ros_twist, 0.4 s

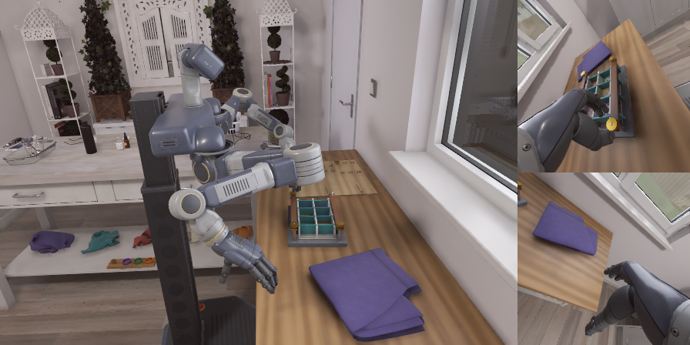R 140 -526 202, 0 0 -100, 96 -27 0, 96, tips 15 -12 123, 21 106 124, 4 106 125, -13 107 122, -28 104 102. L 387 108 116, 1 -5 -100, -20 98 -5, 36, tips 15 -21 124, 23 -72 125, 6 -72 125, -10 -40 66, -22 -39 59. Base. Camera 113 -1178 755, 10 91 -40, 99 -13 -5

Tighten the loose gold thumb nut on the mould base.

right_twist: {linear: {x: 0.000, y: 0.000, z: 0.000}, angular: {x: 0.00, y: 0.00, z: 0.00}}
right_gripper: {position: 0.096}
right_thumb: {thumb_x: 0.000, thumb_y: 0.000, thumb_z: 0.000}
right_index: {index_x: 0.000, index_y: 0.000, index_z: 0.000}
right_middle: {middle_x: 0.000, middle_y: 0.000, middle_z: 0.000}
right_ring: {ring_x: 0.000, ring_y: 0.000, ring_z: 0.000}
right_little: {little_x: 0.000, little_y: 0.000, little_z: 0.000}
left_twist: {linear: {x: 0.001, y: -0.002, z: -0.026}, angular: {x: 0.00, y: 0.00, z: 0.00}}
left_gripper: {position: 0.026}
left_thumb: {thumb_x: 0.002, thumb_y: -0.013, thumb_z: -0.002}
left_index: {index_x: 0.000, index_y: 0.006, index_z: -0.002}
left_middle: {middle_x: 0.000, middle_y: 0.008, middle_z: -0.001}
left_ring: {ring_x: 0.000, ring_y: 0.000, ring_z: -0.004}
left_little: {little_x: 0.000, little_y: 0.000, little_z: 0.000}
cmd_vel: {linear: {x: 0.000, y: 0.000}, angular: {z: 0.000}}
